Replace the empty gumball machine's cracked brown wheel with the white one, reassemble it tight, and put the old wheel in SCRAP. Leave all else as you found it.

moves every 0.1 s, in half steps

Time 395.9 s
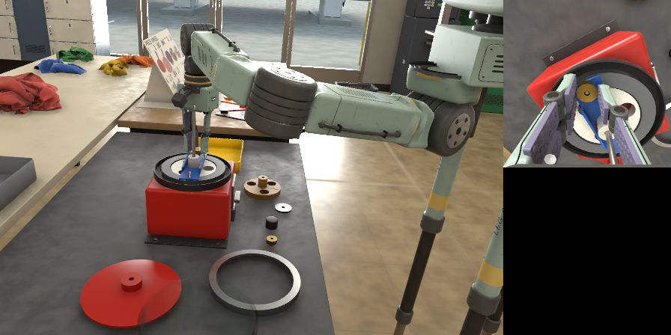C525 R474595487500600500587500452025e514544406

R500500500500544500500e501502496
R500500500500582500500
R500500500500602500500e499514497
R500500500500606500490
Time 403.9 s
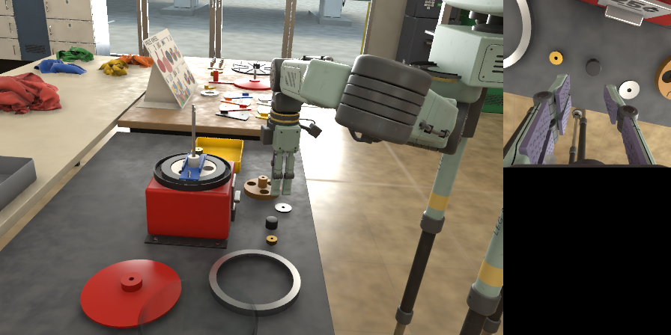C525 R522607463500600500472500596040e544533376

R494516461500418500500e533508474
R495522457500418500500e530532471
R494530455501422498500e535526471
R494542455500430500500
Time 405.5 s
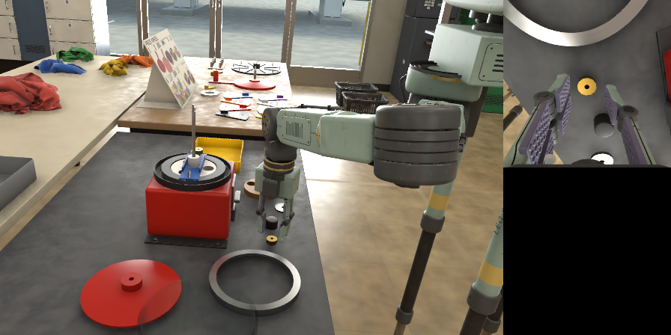C525 R520628449500600500408500540040e552543367

R500524500e492508505
R500518500
R500512500499500502460
R500508500
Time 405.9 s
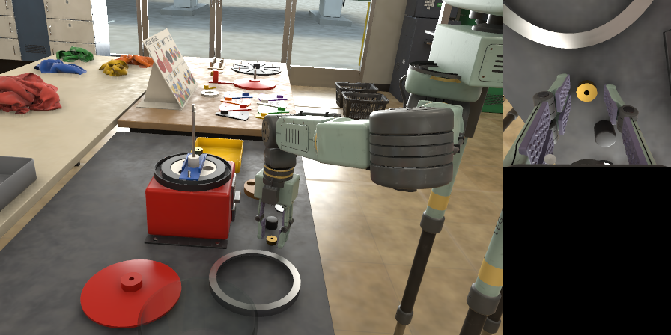C525 R520632449500600500408500540038e551544368

hold
R500502500
hold
hold
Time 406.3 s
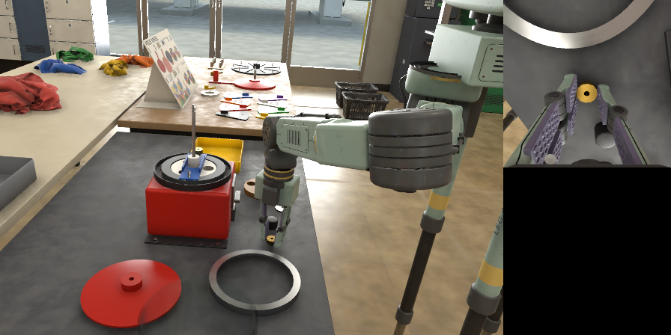C525 R520632449499600500408499540023e551545368

R500484500
R498464499
R491438501500502500500
R477418504501504498500e508456507
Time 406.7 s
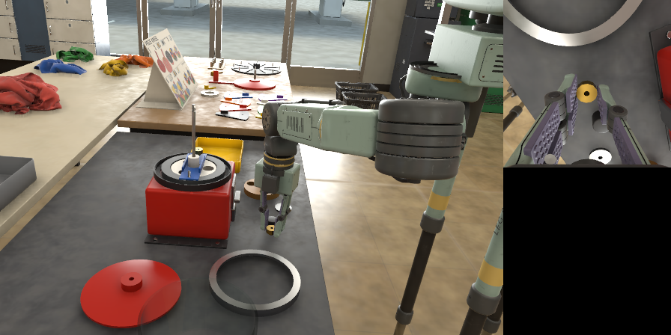C525 R520625449499600500409499541023e553541367

R455404506501506498500
R436400510500510500500
R420400512500514500500
R415406514500516500500
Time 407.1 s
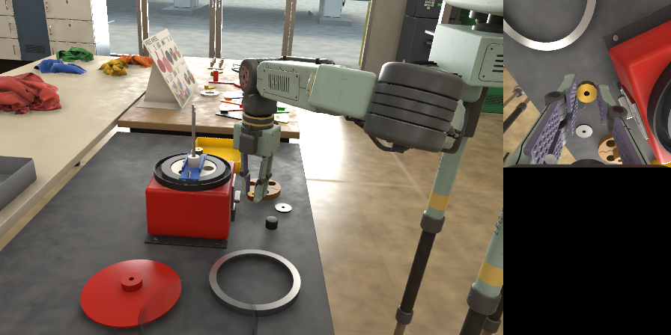C525 R505603451500600500412500548023e550533371

R406412515500516500500e454472540
R404422515499514502500e446494541
R402438516499512502500e437518540
R407462513500510500500
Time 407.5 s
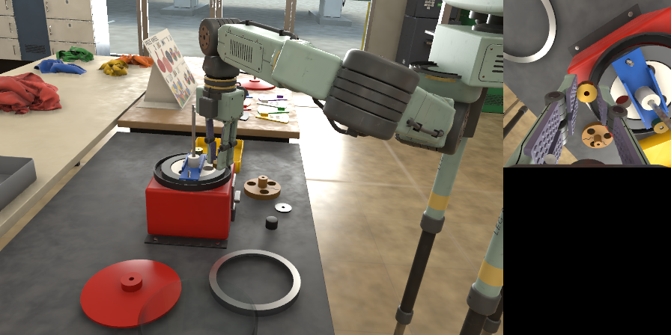C525 R488589454500600500417500555023e540532379

R414486512500508500500
R427504511
R452518507499502502500
R475524503
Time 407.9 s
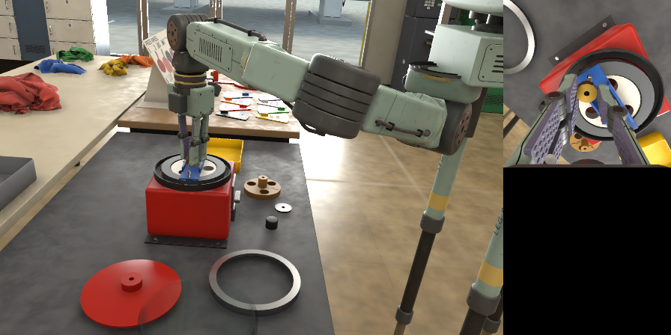C525 R474588456501600500419501558023e531535386

R492518499
R498508499499500502500
R500502500
hold
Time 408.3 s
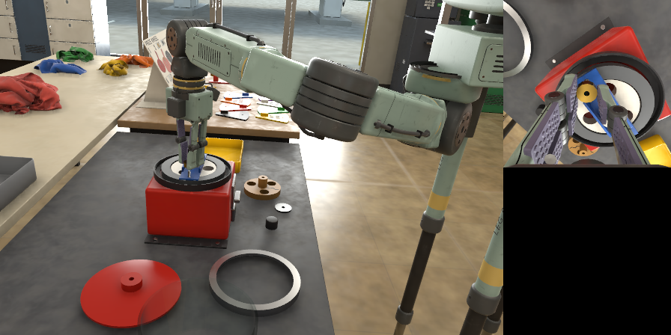C525 R473590456500600500419500559023e530536386

hold
R500502500
R499506502
R499514502
R502520501e501504498
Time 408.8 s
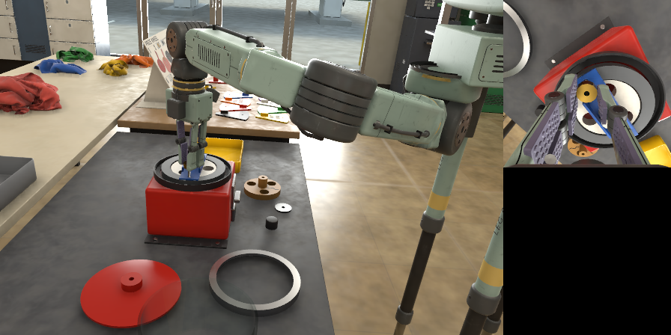C525 R473592456500600500419500559023e530537386

R502520501e501502498
R500516500
hold
hold
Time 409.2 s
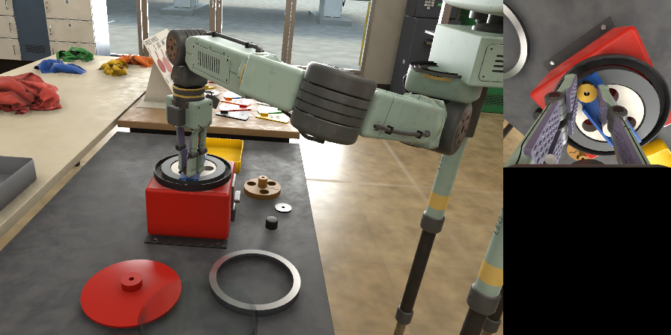C525 R473595456500600500419500558023e530538386

R502502501
R502502501500510500500
R502502501500548500500
R502502501501586498500e497520497
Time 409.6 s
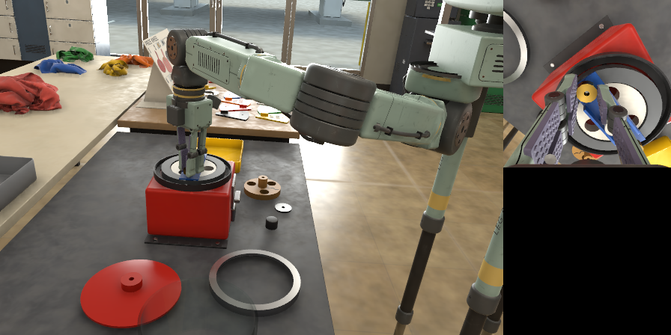C525 R473595456499600500427500568023e530539386

R502502501501608498500
R502502501500614500500e494524498
R502502501500614500500
R502502501500614500500e496520499
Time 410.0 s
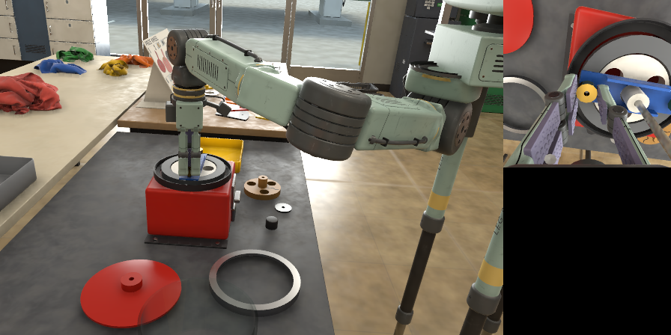C525 R473595456500600500496500600023e529543385

R502502501500616500500
R502502501500612500500e496518500
R500502500500616500500
R500502500500616500500e495514502
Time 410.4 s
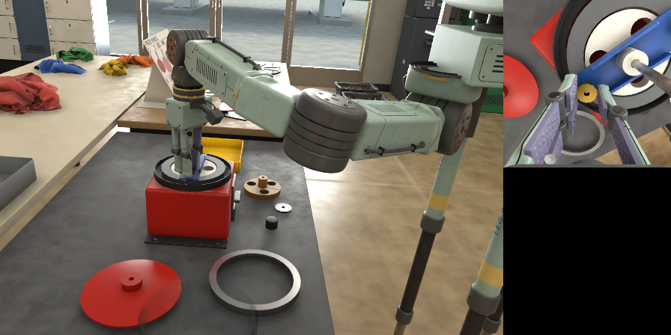C525 R473595456500600500570500571023e528548385

R500502500500612500500
R500502500500608500500
R500502500500566500500
R499502502500518500510
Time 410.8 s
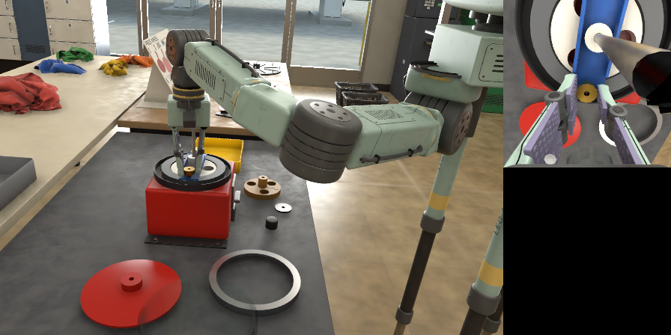C525 R473595456500600500599500511023e527551385

R501500503500460500506e502486501
R500498500500414500500
R501498498500392500500e505482498
R498498499500388500500
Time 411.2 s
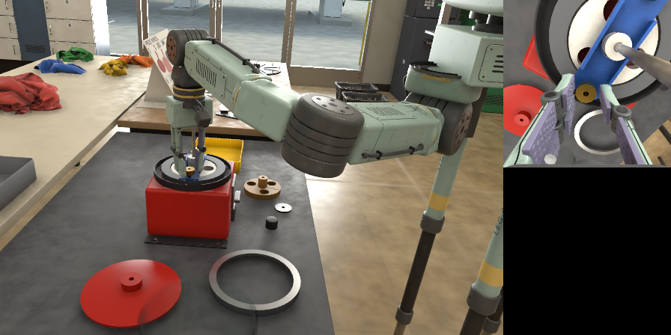C525 R473595456500600500583500556029e527548385

R500500500500386500500e504480500
R500500500500388500500
R500500500500386500500e507476498
R500500500500386500500
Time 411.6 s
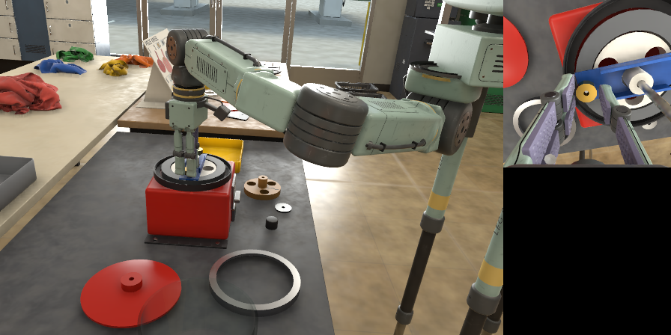C525 R473595456500600500516500599029e528544386

R500500500500388500500
R500500500500388500500e506478500
R500500500500388500500
R500498500500396500487e506476502
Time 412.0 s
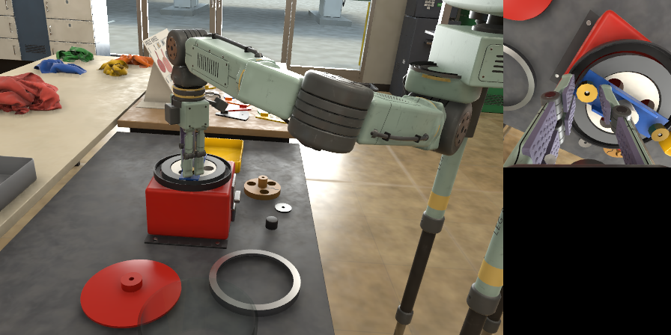C525 R473595456500600500440500580029e529540386

R500500500500432500500
R498500499500482500500
R500500500500542500500
R500500500500586500500e497518497
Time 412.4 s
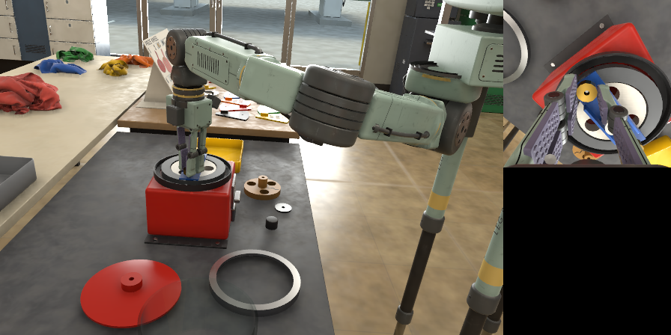C525 R473595456500600500427500569023e529539386

R500500500500608500500
R500500500500614500500e497520497
R500500500500614500490
R500500500500612500500e496520499
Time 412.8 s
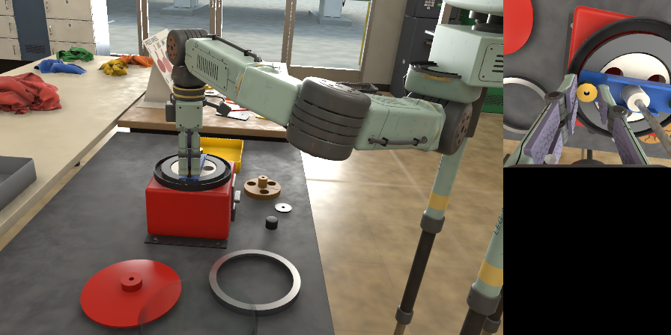C525 R473595456500600500497500600023e528543386

R500500500500612500500
R500500500500614500500e496518500
R500500500500612500500
R499500502500614500500e498512499
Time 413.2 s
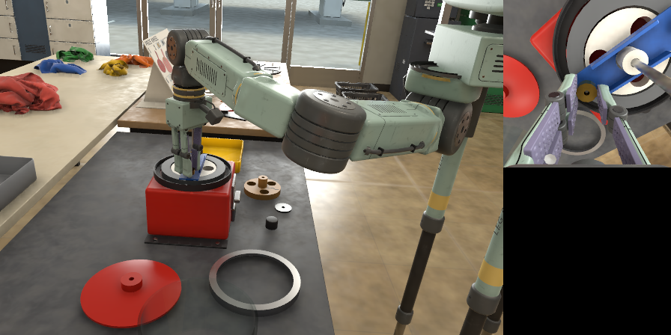C525 R473595456500600500571500571023e528548385

R499500502500612500500
R499500502500604500500
R499500502500568500500
R499500502500518500510e500498500
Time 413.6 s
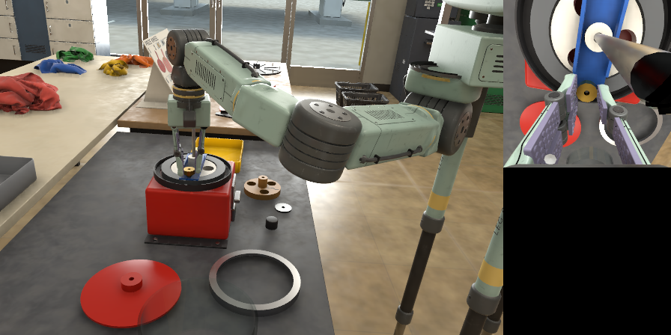C525 R473595456500600500599500511023e527551386

R501500503500458500506
R501500503500412500500e505482498
R500500500500392500500
R498498499500388500500e505482498
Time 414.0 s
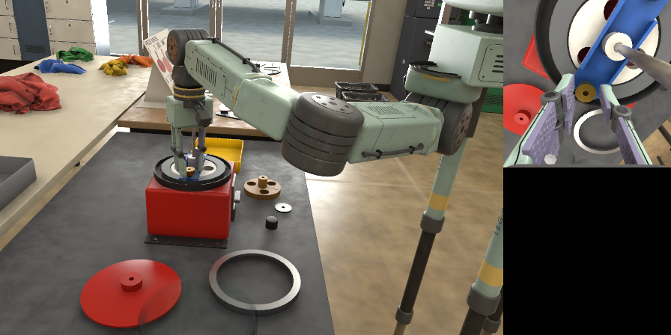C525 R473594456500600500582500557029e527548386

R500502500502388501500
R500502500500388500500e504482500
R500500500500388500500
R500500500500388500500e507478498
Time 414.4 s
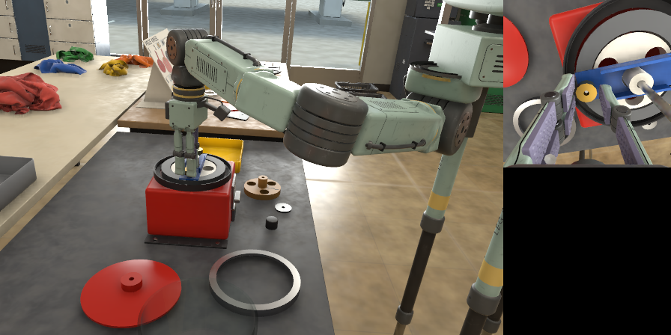C525 R473595456500600500516500599029e528545386

R500500500500388500500
R500498500500388500500e506474500
R500500500500386500500
R500502500500394500486e509476499
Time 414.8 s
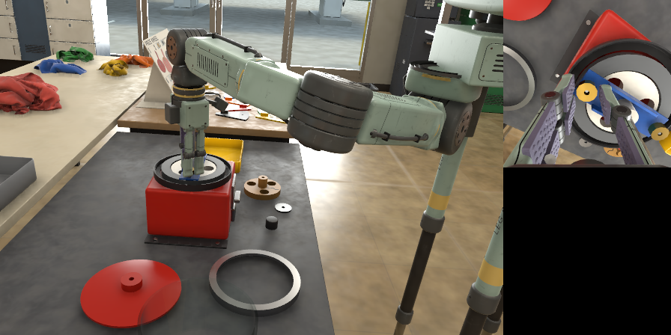C525 R473595456500600500441500580029e529540386

R500502500502432501500
R498498499500482500500
R500498500500542500500
R500498500500586500500e497518497
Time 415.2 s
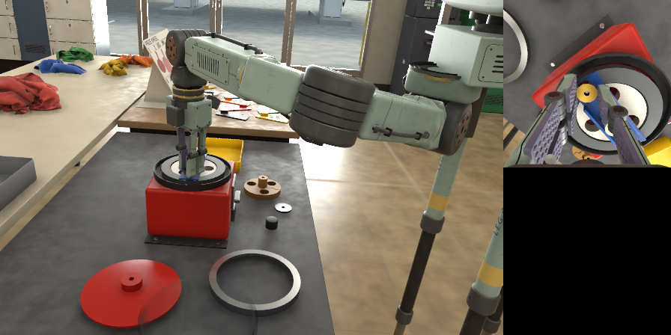C525 R473595456500600500427500569023e529539386

R500500500500608500500
R500500500500614500500e494524498
R500500500500614500500
R500498500500612500500e496516500
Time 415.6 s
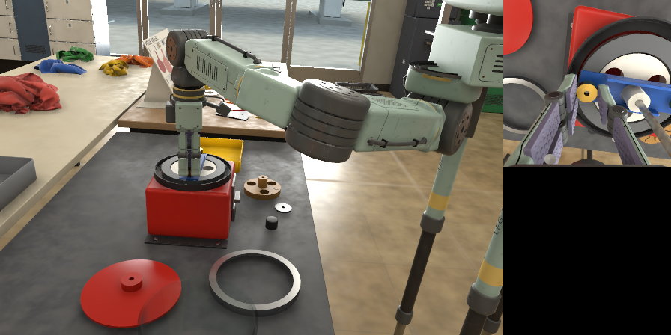C525 R473595456500600500497500600023e528544386

R500500500500612500490
R500500500500612500500e499516497
R500500500500614500500
R499500502500614500500e495514502
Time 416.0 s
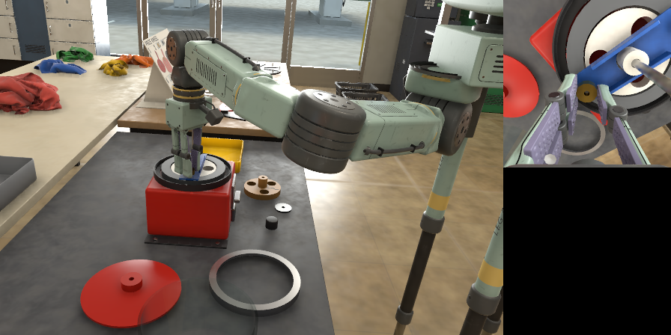C525 R473595456500600500571500571023e528548385

R499500502500612500500
R499500502500604500500e498514499
R499498502500566500500
R501498503500528500500
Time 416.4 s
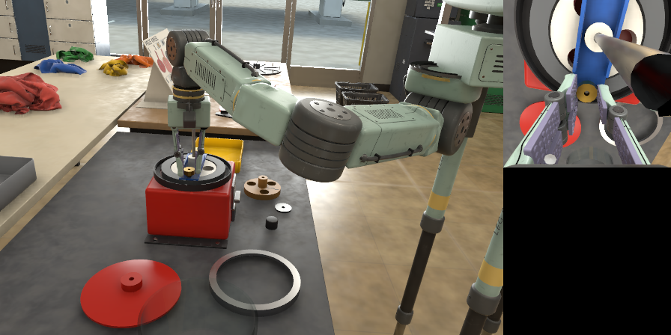C525 R473595456500600500599500514023e527550386

hold
hold
hold
R501498503502490501510
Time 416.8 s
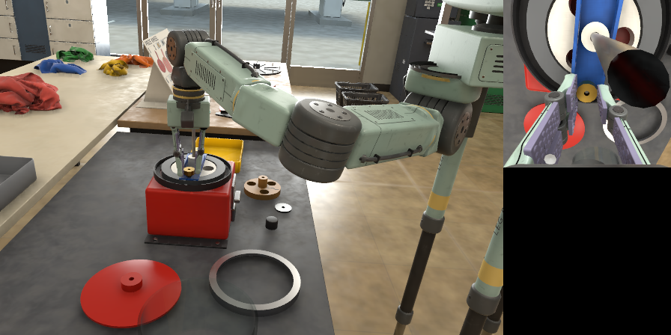C525 R473595456500600499600500508023e527551386

R501498503502452501506
R501498503500412500500e502484501
R500500500500392500500
R498500499500386500500e504480500
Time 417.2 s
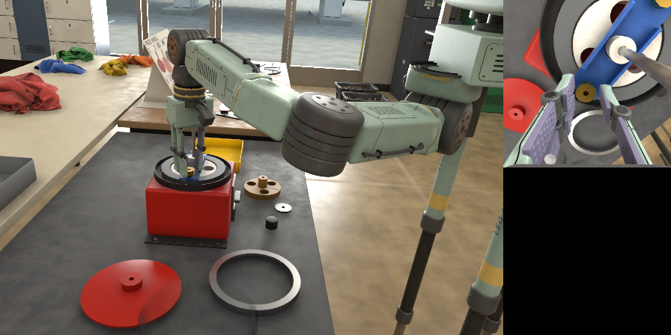C525 R473595456500600500583501555029e527548386

R498500499500386500500
R500500500500388500500e504480500
R502500501502386501500
R501500498502388501500e507478498
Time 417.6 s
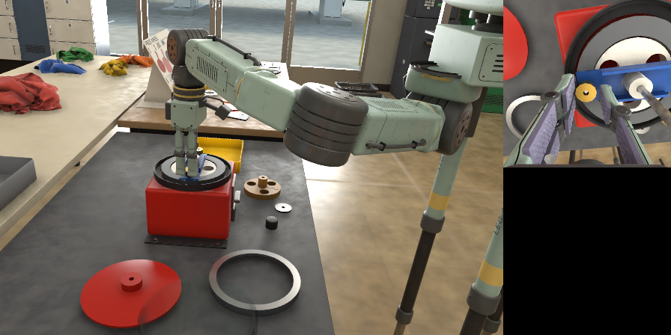C525 R473595456500600500506500600029e528545386

R501500498500386500500
R500500500500388500500e506476500
R499500502500386500500
R500500500500394500487e506476502
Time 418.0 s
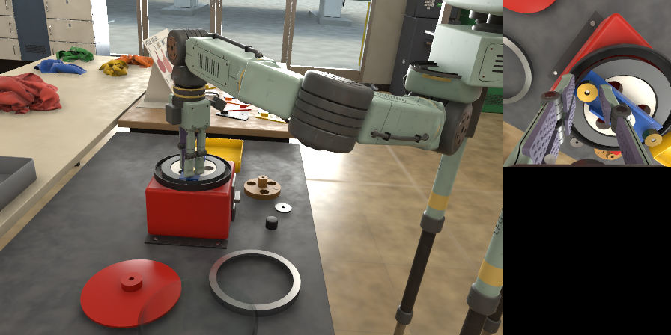C525 R473595456500600499432500574029e529540386

R500502500502434501500
R500500500502484501500
R501500498500542500500
R500500500498586499500e496514499
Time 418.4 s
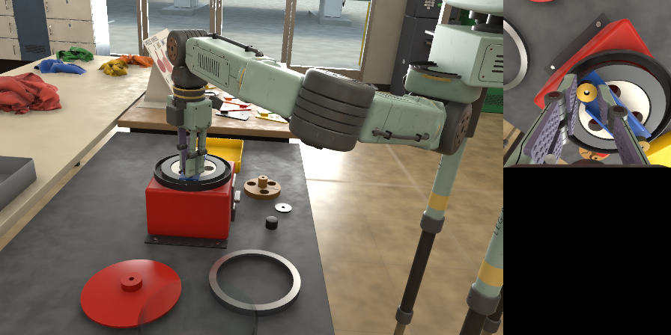C525 R473595456500600500433500574023e529540386

R500500500500606500500
R500500500500614500490
R500500500500614500500e493522502
R500500500500614500500
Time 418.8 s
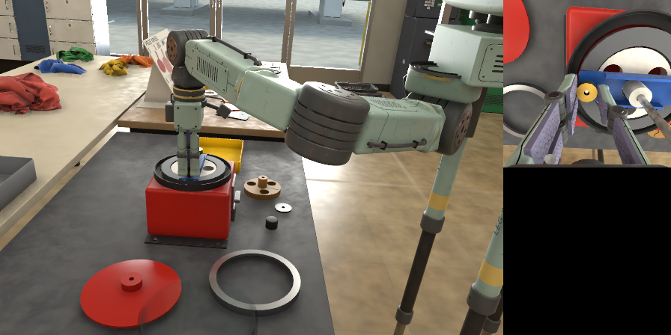C525 R473595456500600500507500600023e528544385

R500500500500612500500e496516500
R500500500500614500500
R499500502500612500500e495516502
R499500502500612500500
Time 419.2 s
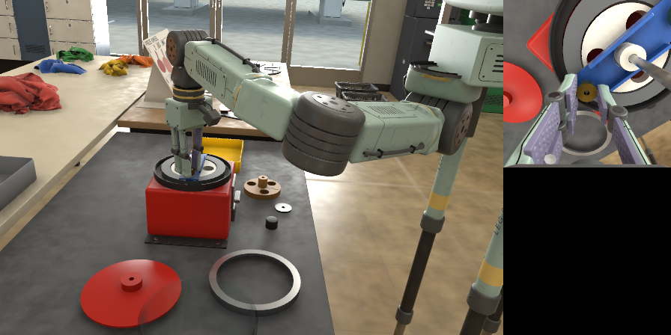C525 R473595456500600500577500564023e528548385

R499500502500614500500e498514499
R499500502500606500500
R499500502500566500500
R499500502502518501510
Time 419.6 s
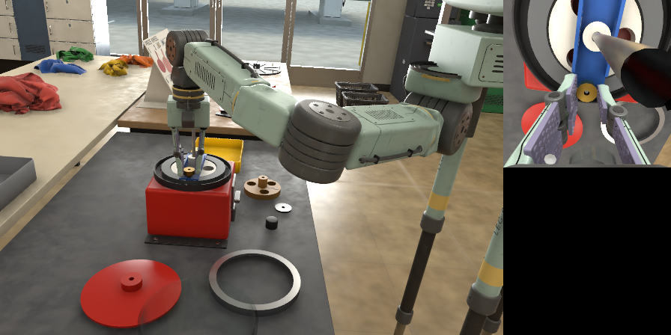C525 R473595456500600500600500510023e527551386

R501498503502458501506e503490499
R501498503500414500500
R500498500500392500500e505482498
R498500499500386500500
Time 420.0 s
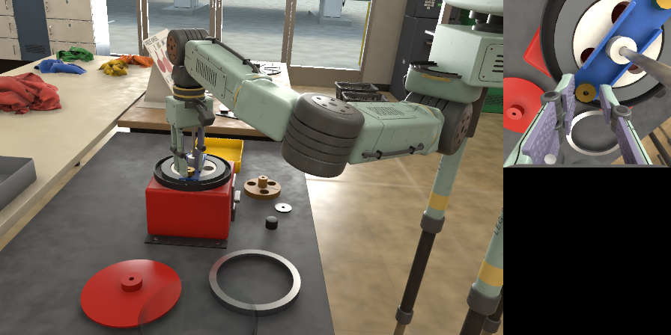C525 R473595456500600500576500565029e527549386

R498500499500388500500e504480500
R500500500500388500500
R502500501500388500500e504478501
R500500500500386500500
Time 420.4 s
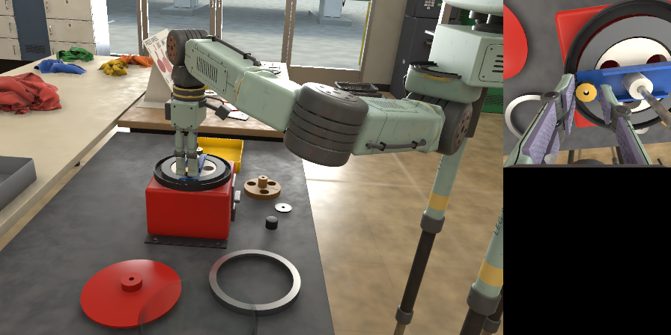C525 R473595456500600500507500600029e528545386

R500500500500388500500e507478498
R500500500500386500500
R500500500500390500500e506476500
R500502500500396500486
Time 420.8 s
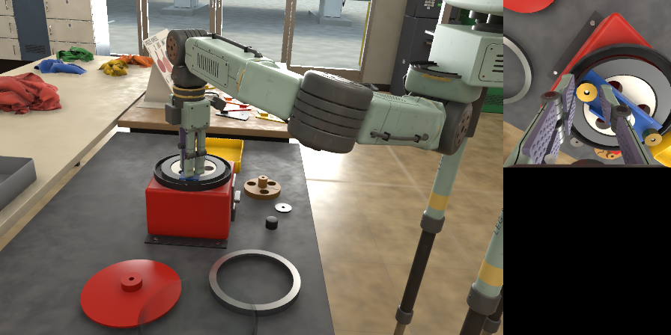C525 R473595456500600500433500574029e529540386

R500502500500432500500
R500500500502482501500
R500500500500542500500e501506498
R500500500500588500500
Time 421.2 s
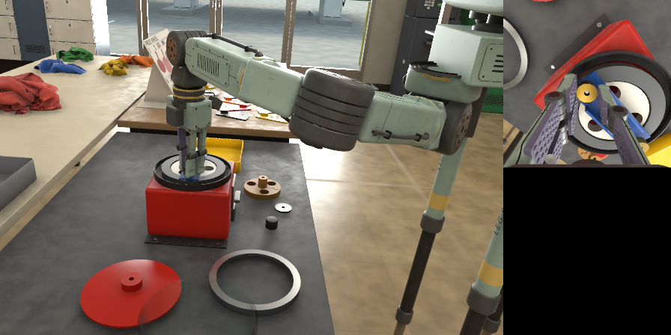C525 R473595456500600500434500575023e529540386

R500500500500610500500e497520497
R500500500500612500500
R500500500500612500500e496518499
R500500500500612500490
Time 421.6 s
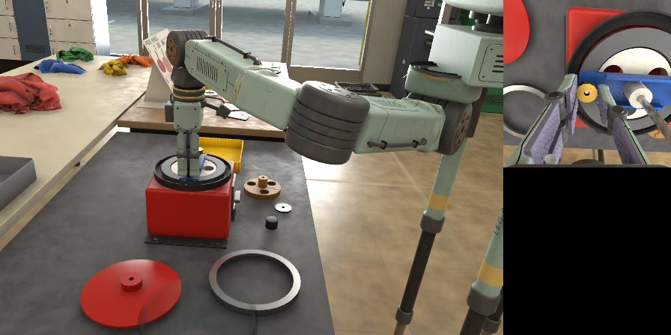C525 R473595456500600500508500600023e528544385

R500500500500610500500
R500500500500612500500e496516500
R500500500500614500500
R499500502500612500500e498512499
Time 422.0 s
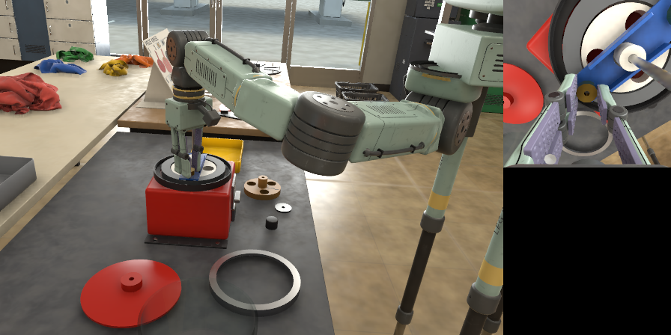C525 R473595456500600500577500564023e528548385

R499500502500612500500
R499500502500606500500
R499500502500568500500
R501500503500516500510e499494502
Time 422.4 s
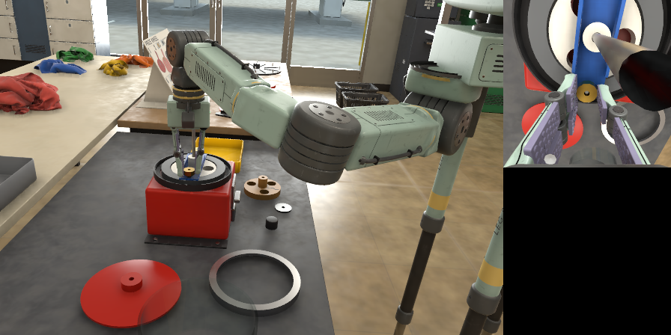C525 R473595456500600500599500511023e527551386

R501498503500458500506
R500496500500414500500
R500498500502392501500e505484498
R500500500500388500500
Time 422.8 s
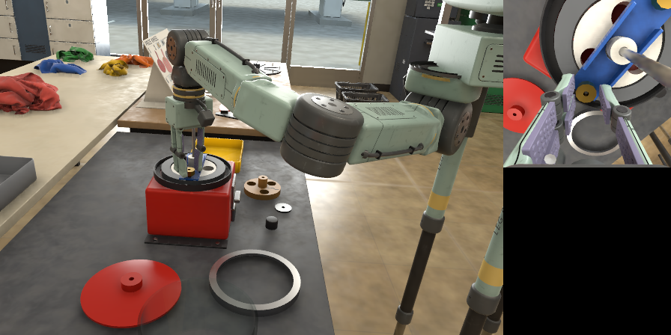C525 R473595456500600500583500556029e527549386

R500498500500388500500e504480500
R500500500500388500500
R501500498500388500500e508480497
R500500500500388500500
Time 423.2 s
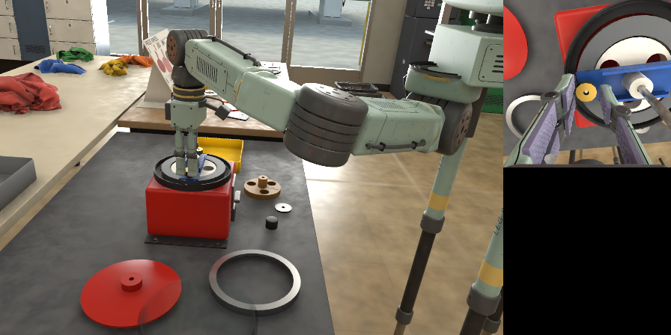C525 R473595456500600500517500599029e528545386

R500500500500386500500e507478498
R500500500502388501500
R501502498500388500500e506476500
R500502500500398500500
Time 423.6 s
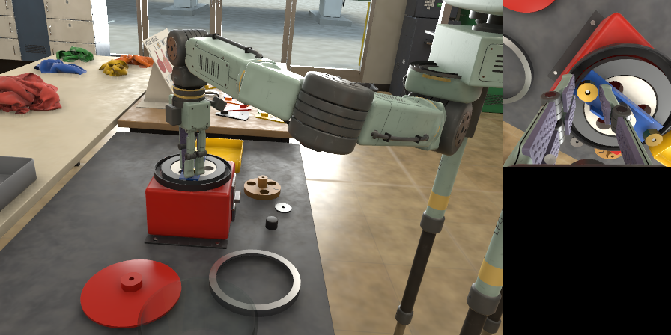C525 R473595456500600500433500574029e529541386

R499502502500432500500
hold
hold
R498500499500500500500
R498500499500500500487
